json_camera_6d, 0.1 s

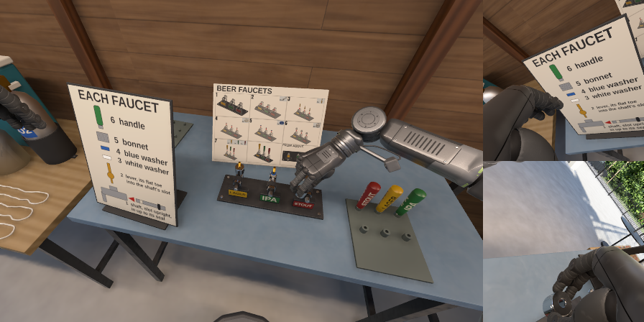R 171 77 571, -24 68 70, -86 19 -48, 21, tips 15 30 124, 24 66 125, 6 67 125, -10 42 56, -22 42 51. L -323 -20 294, 0 70 71, 16 70 -69, 96, tips 15 12 123, 21 -106 124, 4 -106 125, -13 -107 122, -28 -104 102. Base. Head -9 45. Camera 619, 0 -70 -71
{"right": {"position": [0.171, 0.077, 0.571], "rotation": [0.452, 0.712, -0.538, -0.859, 0.186, -0.476], "gripper": 0.021, "thumb": [0.015, 0.030, 0.124], "index": [0.024, 0.066, 0.125], "middle": [0.006, 0.067, 0.125], "ring": [-0.010, 0.042, 0.056], "little": [-0.022, 0.042, 0.051]}, "left": {"position": [-0.323, -0.020, 0.294], "rotation": [0.986, -0.119, 0.113, 0.164, 0.705, -0.690], "gripper": 0.096, "thumb": [0.015, 0.012, 0.123], "index": [0.021, -0.106, 0.124], "middle": [0.004, -0.106, 0.125], "ring": [-0.013, -0.107, 0.122], "little": [-0.028, -0.104, 0.102]}, "base": [0.000, 0.000, 0.000], "head": [-0.163, 0.794]}

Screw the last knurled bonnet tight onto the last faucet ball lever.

{"right": {"position": [0.133, 0.033, 0.578], "rotation": [0.556, 0.662, -0.502, -0.812, 0.302, -0.500], "gripper": 0.006, "thumb": [0.016, 0.044, 0.120], "index": [0.023, 0.058, 0.123], "middle": [0.006, 0.060, 0.122], "ring": [-0.011, 0.042, 0.056], "little": [-0.021, 0.041, 0.052]}, "left": {"position": [-0.323, -0.021, 0.294], "rotation": [0.987, -0.120, 0.112, 0.164, 0.704, -0.691], "gripper": 0.096, "thumb": [0.015, 0.012, 0.123], "index": [0.021, -0.106, 0.124], "middle": [0.004, -0.106, 0.125], "ring": [-0.013, -0.107, 0.122], "little": [-0.028, -0.104, 0.102]}, "base": [0.000, 0.000, 0.000], "head": [-0.164, 0.794]}
